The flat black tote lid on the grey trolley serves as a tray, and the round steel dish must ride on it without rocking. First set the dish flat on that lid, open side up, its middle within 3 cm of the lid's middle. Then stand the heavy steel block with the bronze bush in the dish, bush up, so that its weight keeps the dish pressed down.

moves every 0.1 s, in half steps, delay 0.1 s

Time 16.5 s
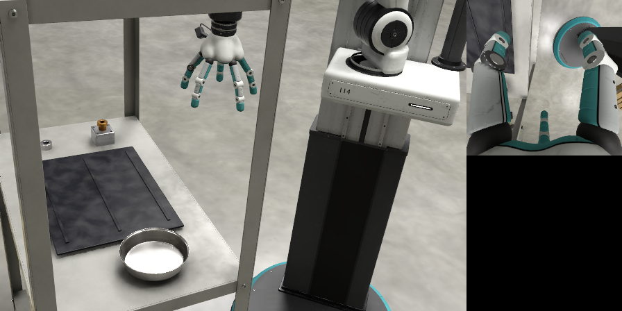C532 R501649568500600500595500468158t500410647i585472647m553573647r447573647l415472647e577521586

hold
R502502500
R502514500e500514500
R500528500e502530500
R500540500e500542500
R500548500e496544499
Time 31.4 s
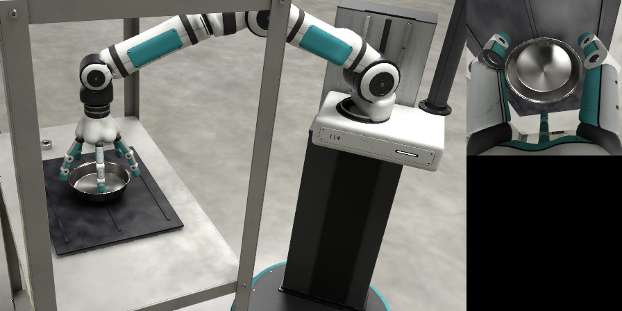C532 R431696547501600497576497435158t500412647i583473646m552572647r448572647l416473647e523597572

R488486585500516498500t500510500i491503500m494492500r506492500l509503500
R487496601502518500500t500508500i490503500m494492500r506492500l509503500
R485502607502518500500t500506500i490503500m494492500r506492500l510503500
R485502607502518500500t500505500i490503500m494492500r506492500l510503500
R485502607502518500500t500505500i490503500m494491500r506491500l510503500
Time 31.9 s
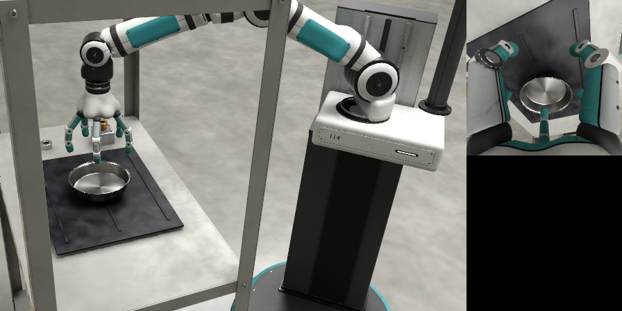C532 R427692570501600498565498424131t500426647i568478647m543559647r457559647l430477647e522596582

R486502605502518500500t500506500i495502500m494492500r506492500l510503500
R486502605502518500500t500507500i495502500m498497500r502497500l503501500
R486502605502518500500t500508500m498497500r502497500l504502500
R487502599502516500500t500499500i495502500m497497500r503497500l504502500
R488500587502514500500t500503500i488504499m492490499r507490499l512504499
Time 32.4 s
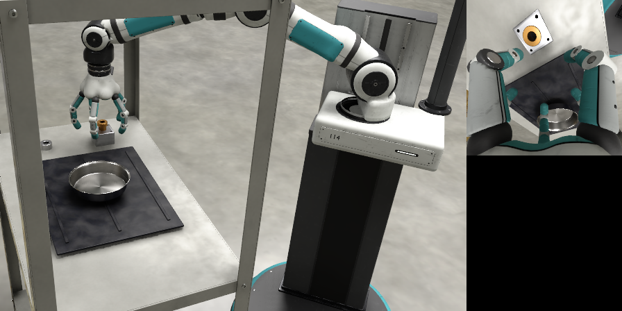C532 R422693599501600499551499414109t500437647i558481646m537550647r463550647l441481647e519601595

R490500565502510500500t500499500i500499500m499499500r501499500l501500500
R495500542t500504500l497499500
R498498518502502502500i505498501m503504500r497504500
hold
R502498498i501500500
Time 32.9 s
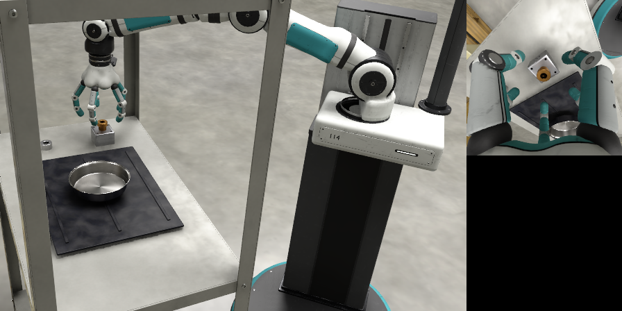C532 R419693615500600500544500410103t500439647i556481647m534547647r466547647l444482647e518607602

hold
hold
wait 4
R502508498t500503500i497501500m498497500r502497500l503501500
R502520498t500507500i494502500m496494500r504494500l506502500
R502538498t500510500i491503500m494492500r506492500l509503500
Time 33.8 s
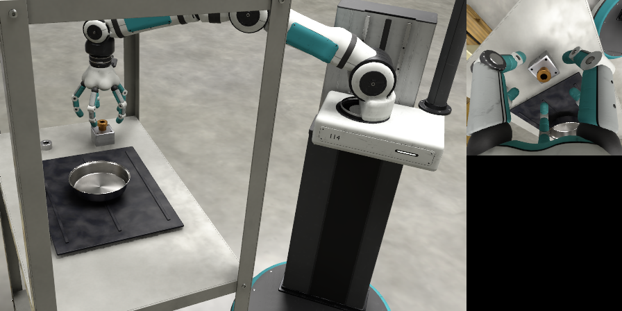C532 R419695615500600500544500410100t500442647i556482647m534547647r466547647l444482647e518606602

R502550498t500502500i497501500m498497500r502497500l503501500
R502554498t500510498i485505497m491488497r509488497l515505497
R504552501t500503500i498501500m499498500r501498500l502501500
R502538500t500502500i498501500m499498500r501498500l502501500
R502524500t500499501m502502501r499502501
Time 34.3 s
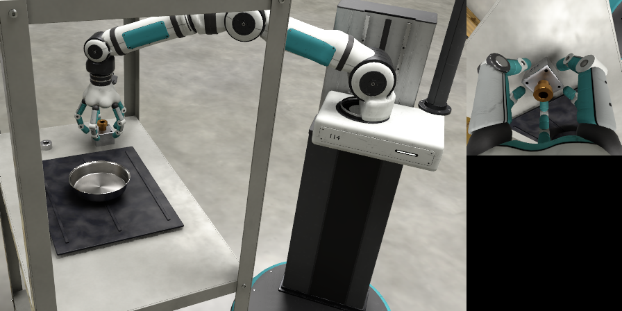C532 R419709615500600500544500410078t500452646i545485646m527537646r473538646l455486646e515612602

R502510500
Rt500501500
hold
Rt500502499i499500500m499499500r501499500l501500500
Rt500505500i496501500m497496500r503496500l505501500
Rt500508500i492503500m495493500r505493500l508502500
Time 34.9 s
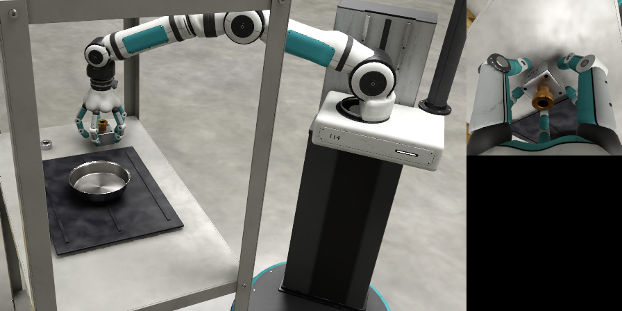C532 R419711615500600500544500410078t500453646i545485646m528538646r473538646l455485646e515614602

Rt500510500i490503500m494492500r506492500l510503500
Rt500511500i489504500m493491500r506491500l511504500
Rt500511500i489504500m500501500r499500500l511504500
Rt500504499i496501499m497495498r503495498l504502499
Rt500512494i485504493m489483492r512483492l516505492
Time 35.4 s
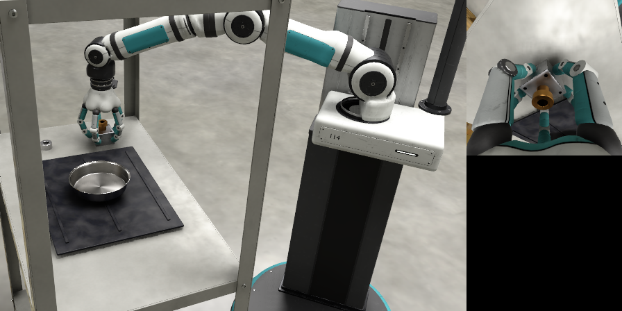C532 R419711615500600500544500410061t500464648i534490647m523533647r477533647l465490648e515614602

Rt500520490i474507486m482472485r519472485l528507485
Rt500523489i471509485m481472484r519471484l530509484
Ri472509485m484474485r516473485
Rr514474486
Rt500523489m486474486r513474486
R502492498r513473486l529508485
R502488498
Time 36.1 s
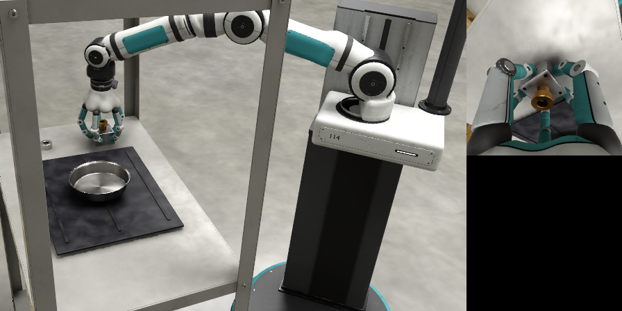C532 R419711615500600500544500410054t500464646i532490646m519529645r482530646l467490646e515614602

R500480500m487473486r512473486
R502470500
R502454500
R502438500i472508485m488473486r512473486
R502432500
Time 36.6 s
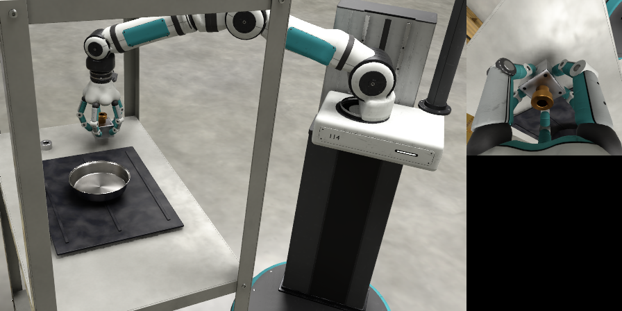C532 R419704615500600500544500410054t500464646i532490646m519529645r481529646l467489646e516611602

R502434500
R502450498m489473486r511472486
R502466498
R502482498
R502490500m490473486r510472486
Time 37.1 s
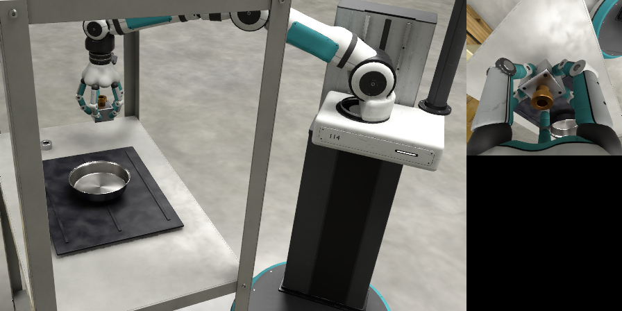C532 R419691614500600500544500410054t500463646i532489646m519529645r481529646l467489646e518605601

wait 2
Rm491473487r509472486l530509484
R502496498
R504496489
R507494475
R510494455i472509485m492473487r508472487
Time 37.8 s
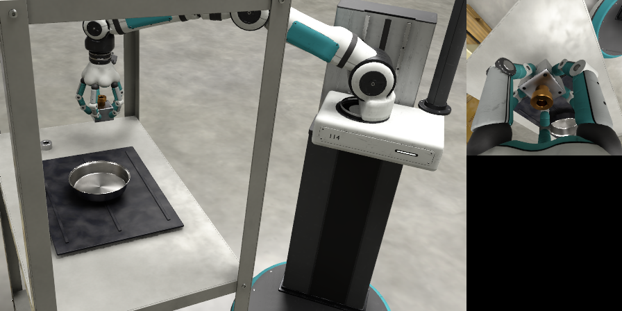C532 R420691613500600500544500410054t500463646i532489646m519528645r481529645l467489646e518605601

R514496435
R516494415
R518494404
R520494398i472510485m493473488r507472487
R520496396
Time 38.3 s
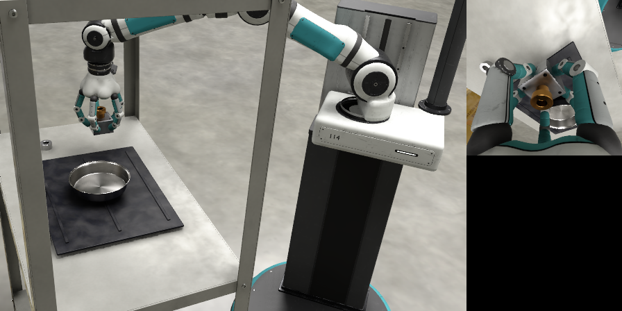C532 R423691592500600500544500410054t500463646i532489646m519528645r481529645l467489646e521598592

R520494396
R520494398
R520494398m494472488r506472488l530510484
R520496398
R518500404
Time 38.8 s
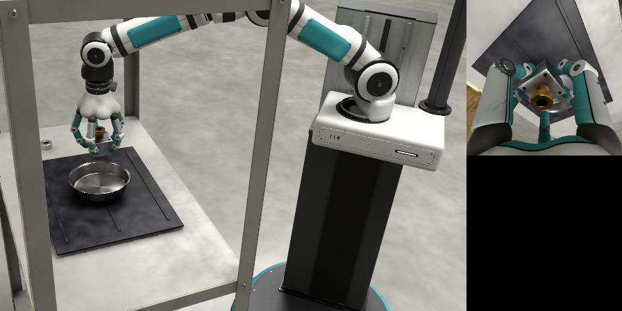C532 R428691563500600500544501410054t500463646i532489646m519528645r481529645l467489646e524594580

R516508415
R513524437m495472488r505472488
R510540461
R506542481
R503536495
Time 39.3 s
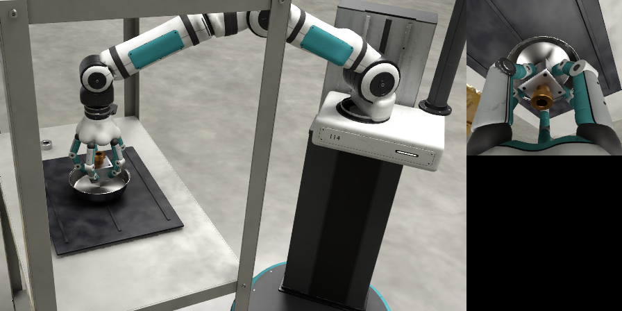C532 R432699545500600500544500410054t500463646i532489646m520528645r481529646l467489646e524598570

R502524500t500525488m496472488r504472487l530510483
R504514501
R502502500
Rr503472488
hold
hold
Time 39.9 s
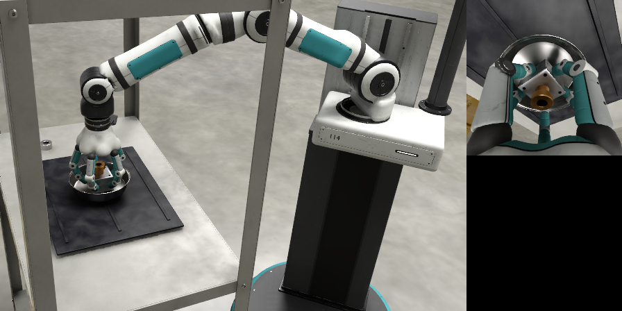C532 R431704545500600500544500410055t500463646i533489646m520528645r481528645l467489646e522601570

R504498501t500513495i485505494m496486495r504486495l516505493
Rt500500501i499500500m500499500r501500500l501500500
Rt500499500i501500500m501500500r499500500l499500500
Rm501500500r499500500
R502500502t500500499m501500500r499500500
Ri501500500m501500500r499500500l500500499
Rt500497500i503499500m503503500r497503500l497499500
Rt500496500i504499500m503503500r497503500
Rt500497500i502499500
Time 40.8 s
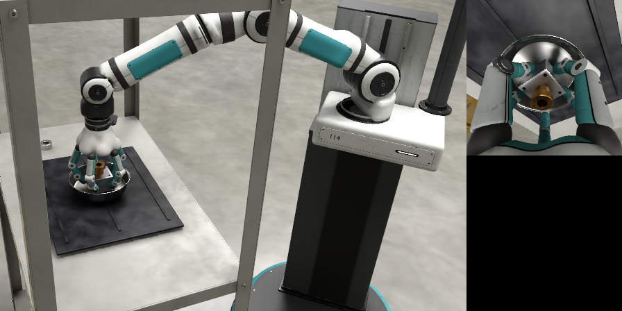C532 R431704545500600500544500410061t500460646i536488646m521531646r479531646l464488646e522601570

Rt500499500i503499500m502502500r498502500l497499500
R504490501t500501500r498501500
R504476501m502501500
R502454500t500497500i505499500m503504500r496503500l495499500
R502432500t500493500i508498500m505506500r495506500l493498500
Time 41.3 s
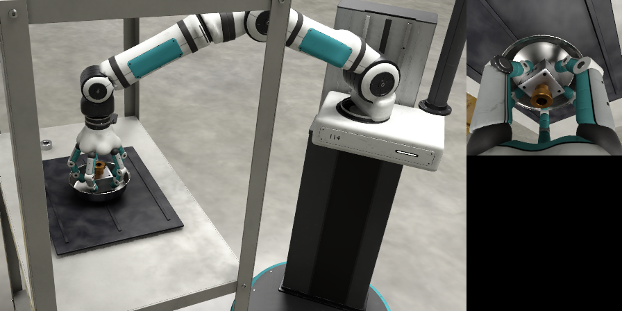C532 R432702545500600500544500410068t500457646i540487646m524534646r476534646l460486646e523600570

R511420504t500490500i510497500m506508500r494509500l490497500
R523418509t500489500i511497500m507509500r493509500l489497500
R529432510t500491500i509497500m506508500r494508500
R527456510
R521478507l497499500
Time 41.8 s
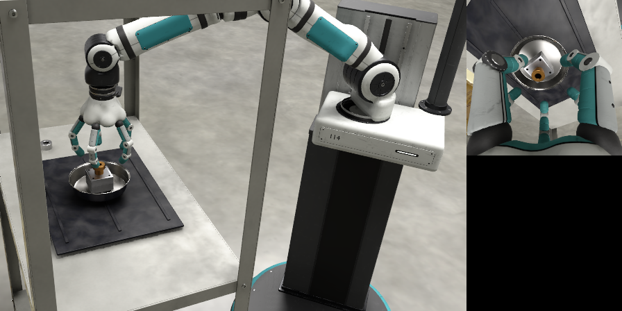C532 R435683546499600500544500410095t500444646i553483646m533545646r467545646l447483646e529589572

hold
R504496501
hold
hold
hold
